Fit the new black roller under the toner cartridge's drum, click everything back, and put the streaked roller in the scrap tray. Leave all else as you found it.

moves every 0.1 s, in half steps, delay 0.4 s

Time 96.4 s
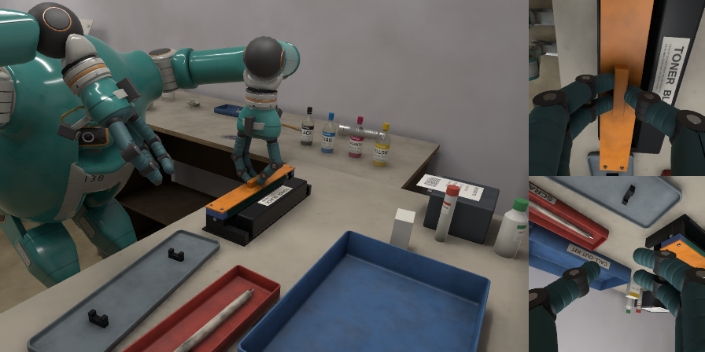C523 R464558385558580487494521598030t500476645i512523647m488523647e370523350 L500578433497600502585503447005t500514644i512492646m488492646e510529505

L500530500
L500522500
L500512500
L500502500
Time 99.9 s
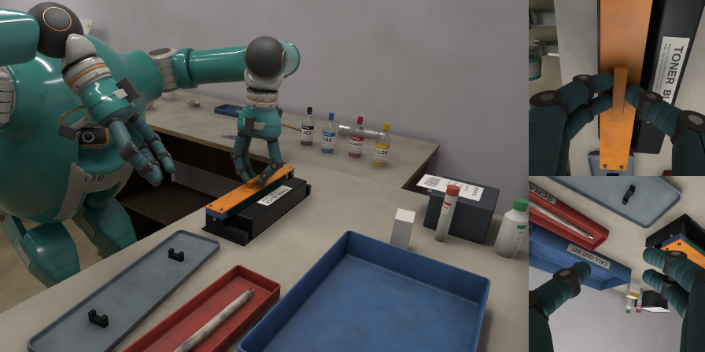C523 R464558385558580487494521598049t500466645i512532647m488533647e370523350 L500578433496600503585505447011t500516644i512489647m488489646e510529505

hold
hold
hold
hold
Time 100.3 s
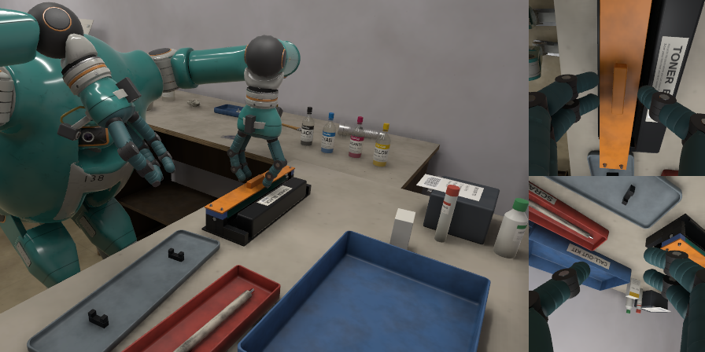C523 R464558385558580487494521598050t500466645i512533647m488533647e370523350 L500577433496600503585504447041t500531645i512472647m488473646e510529505

hold
L500498500
hold
L500494500
L500486500
L498478504498500498500
L499470508495500494500
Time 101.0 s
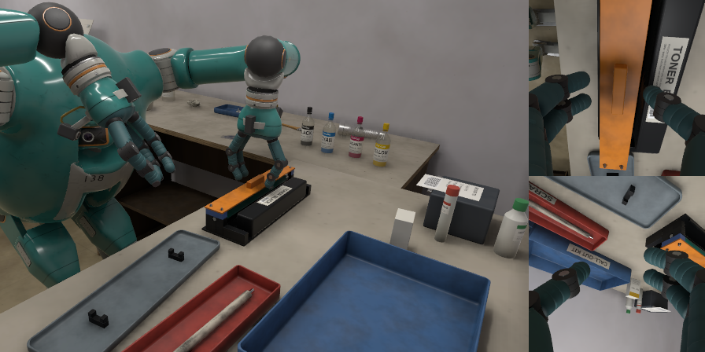C523 R464558385558580487494521598050t500466645i512533647m488533647e370523350 L500577433496600503585505447049t500534645i512467647m488468646e510529505

L498464518491500491500
L495460533487502487500
L493460549482502480500
L492460561475502474500
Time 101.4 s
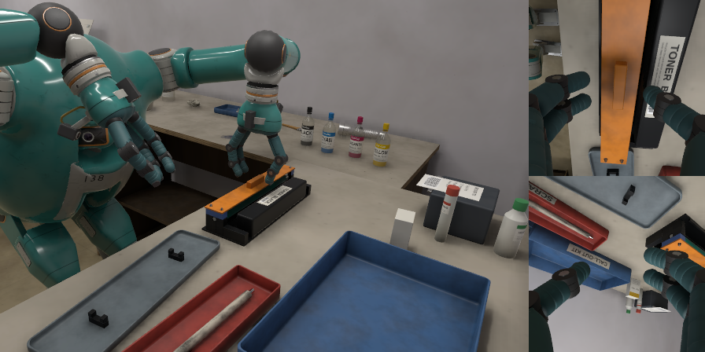C523 R464558385558580487494521598050t500466645i512533647m488533647e370523350 L499575433497600502585504447049t500534645i512467647m488468646e510527505

L491462567471504471500
L489464571471504471500
L491466565473504473500
L492470557475504476500
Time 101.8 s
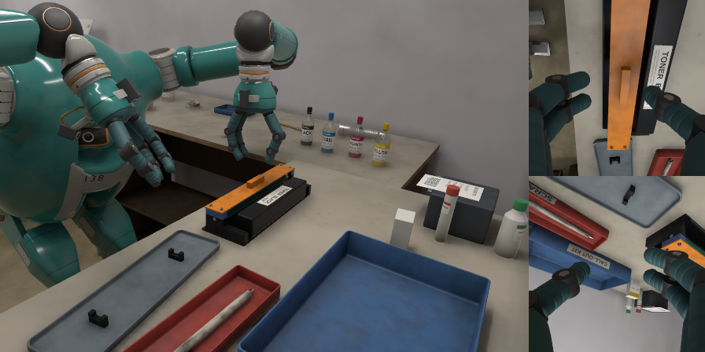C523 R464558385558580487494521598050t500466645i512533647m488533647e370523350 L499565441510599490584486447049t500534645i512467647m488468646e512522521

L494478545482502482500e481484574
L495486531489502487500e485488552
L498492516493502493500
hold
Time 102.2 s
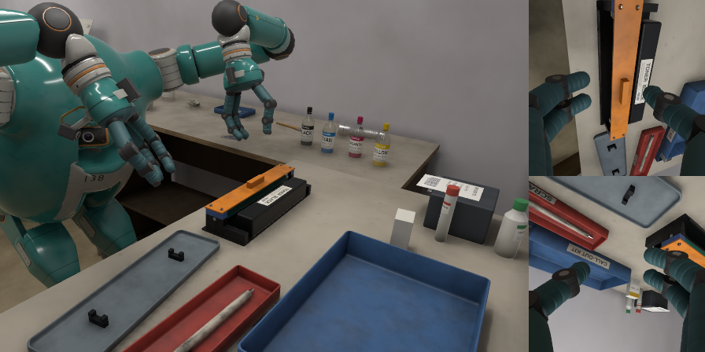C523 R464558385558580487494521598050t500466645i512533647m488533647e370523350 L497558454528591471577460450049t500534645i512467647m488468646e511520538

L500500502
hold
hold
hold
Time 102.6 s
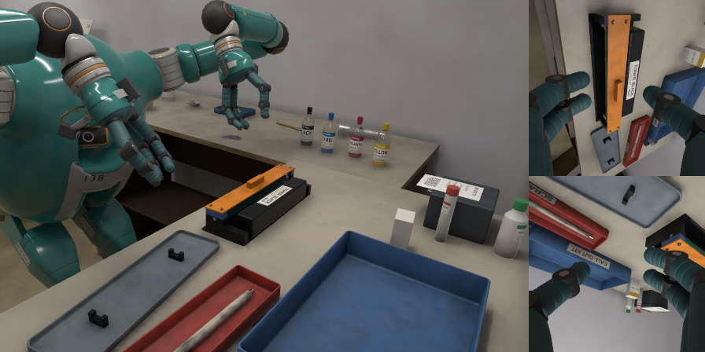C523 R464558385558580487494521598050t500466645i512533647m488533647e370523350 L496555461537584461571447454049t500534645i512467647m488468646e508518550

hold
hold
hold
hold
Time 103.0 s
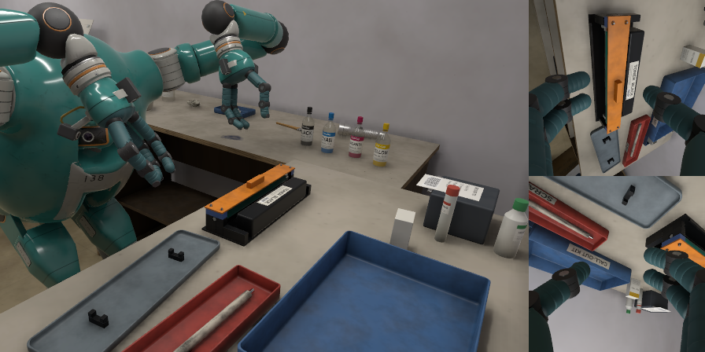C523 R464558385558580487494521598050t500466645i512533647m488533647e370523350 L496555461537584461571447454049t500534645i512467647m488468646e507518550

hold
hold
hold
hold
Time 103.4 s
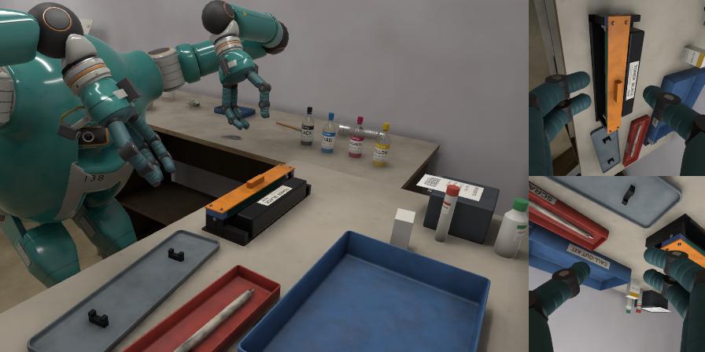C523 R464558385558580487494521598050t500466645i512533647m488533647e370523350 L496555461537584461572447454049t500534645i512467647m488468646e507518550

done
